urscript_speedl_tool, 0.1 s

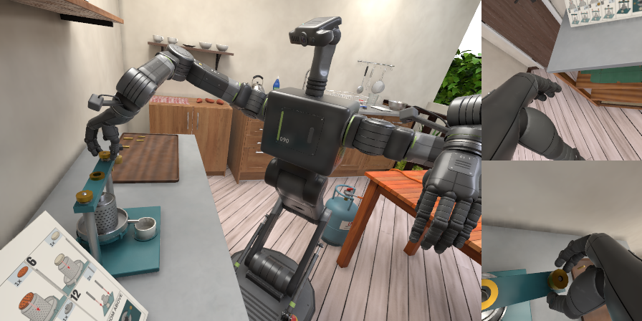R -342 302 593, -2 100 -1, -94 -1 33, 37, tips 15 21 124, 24 74 125, 6 73 125, -10 42 60, -21 41 55. L 365 241 340, 0 100 0, 60 0 80, 96, tips 15 12 123, 21 -106 124, 4 -106 125, -13 -107 122, -28 -104 102. Base. Camera 535, 5 42 91, 99 -13 0

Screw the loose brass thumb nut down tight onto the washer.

speedl(in_tool([-0.035, 0.023, -0.002, 0.03, -0.03, -0.05]), a=5) # right
rq_move(156) # right
set_thumb([0.000, 0.000, 0.000]) # right
set_index([0.000, 0.000, 0.000]) # right
set_middle([0.000, 0.000, 0.000]) # right
set_ring([0.000, -0.012, 0.021]) # right
set_little([-0.006, 0.002, 0.018]) # right
speedl(in_tool([0.000, 0.000, 0.000, 0.00, 0.00, 0.00]), a=5) # left
rq_move(0) # left
set_thumb([0.000, 0.000, 0.000]) # left
set_index([0.000, 0.000, 0.000]) # left
set_middle([0.000, 0.000, 0.000]) # left
set_ring([0.000, 0.000, 0.000]) # left
set_little([0.000, 0.000, 0.000]) # left
set_base([0.000, 0.000, 0.00])
